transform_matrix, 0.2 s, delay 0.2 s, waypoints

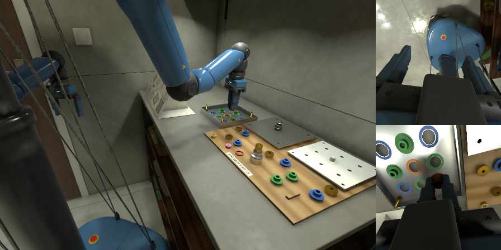R 502 -424 81, 0 0 -100, -79 -61 0, 17. L 243 260 46, 0 0 -100, 25 -97 0, 94. Base. Camera -293 -485 377, 84 29 -46, 33 -94 1
right matrix: 0.615 -0.789 -0.003 0.502 -0.789 -0.615 -0.002 -0.424 0.000 0.004 -1.000 0.081; gripper: 0.017
left matrix: 0.969 0.247 -0.003 0.243 0.247 -0.969 0.002 0.260 -0.003 -0.003 -1.000 0.046; gripper: 0.094
base: 0.000 0.000 0.000

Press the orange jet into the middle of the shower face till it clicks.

right matrix: 0.649 -0.761 -0.003 0.542 -0.761 -0.649 -0.002 -0.409 0.000 0.004 -1.000 0.081; gripper: 0.000
left matrix: 0.971 0.240 0.002 0.242 0.240 -0.971 0.004 0.260 0.003 -0.003 -1.000 0.045
base: 0.000 0.000 0.001
